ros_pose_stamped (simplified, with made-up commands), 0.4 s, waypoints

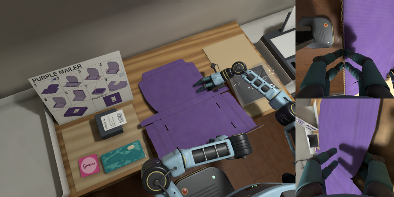R 640 -116 36, 12 78 -62, 0 -62 -78, 35, tips 18 -25 131, 19 26 131, -19 26 131, -19 -25 131. L 322 2 131, 11 0 -99, 99 -1 11, 0, tips 19 4 129, 19 -9 129, -19 -8 130, -19 5 130. Base. Camera 320 331 1030, 35 -14 -93, -39 -92 0
right_pose: {position: {x: 0.6397, y: -0.1161, z: 0.0362}, orientation: {x: -0.899, y: 0.028, z: -0.053, w: 0.435}}
right_gripper: {position: 0.0347}
right_thumb: {thumb_x: 0.0185, thumb_y: -0.0252, thumb_z: 0.1313}
right_index: {index_x: 0.0186, index_y: 0.0257, index_z: 0.1310}
right_middle: {middle_x: -0.0186, middle_y: 0.0256, middle_z: 0.1308}
right_ring: {ring_x: -0.0186, ring_y: -0.0254, ring_z: 0.1312}
left_pose: {position: {x: 0.3220, y: 0.0025, z: 0.1305}, orientation: {x: 0.711, y: 0.701, z: 0.039, w: 0.042}}
left_gripper: {position: 0.0000}
left_thumb: {thumb_x: 0.0187, thumb_y: 0.0043, thumb_z: 0.1294}
left_index: {index_x: 0.0186, index_y: -0.0087, index_z: 0.1293}
left_middle: {middle_x: -0.0186, middle_y: -0.0076, middle_z: 0.1301}
left_ring: {ring_x: -0.0186, ring_y: 0.0051, ring_z: 0.1301}
base: {forward: 0.0000, left: 0.0000, turn_left: 0.000}

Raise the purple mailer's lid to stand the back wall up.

right_pose: {position: {x: 0.6396, y: -0.1164, z: 0.0363}, orientation: {x: -0.899, y: 0.028, z: -0.053, w: 0.435}}
right_gripper: {position: 0.0337}
right_thumb: {thumb_x: 0.0185, thumb_y: -0.0257, thumb_z: 0.1311}
right_index: {index_x: 0.0186, index_y: 0.0251, index_z: 0.1308}
right_middle: {middle_x: -0.0186, middle_y: 0.0254, middle_z: 0.1304}
right_ring: {ring_x: -0.0186, ring_y: -0.0259, ring_z: 0.1310}
left_pose: {position: {x: 0.3223, y: 0.0024, z: 0.0962}, orientation: {x: 0.710, y: 0.701, z: 0.041, w: 0.047}}
left_gripper: {position: 0.0001}
left_thumb: {thumb_x: 0.0181, thumb_y: -0.0109, thumb_z: 0.1212}
left_index: {index_x: 0.0186, index_y: 0.0167, index_z: 0.1136}
left_middle: {middle_x: -0.0186, middle_y: 0.0213, middle_z: 0.1111}
left_ring: {ring_x: -0.0186, ring_y: -0.0220, ring_z: 0.1111}
base: {forward: 0.0000, left: 0.0003, turn_left: 0.000}
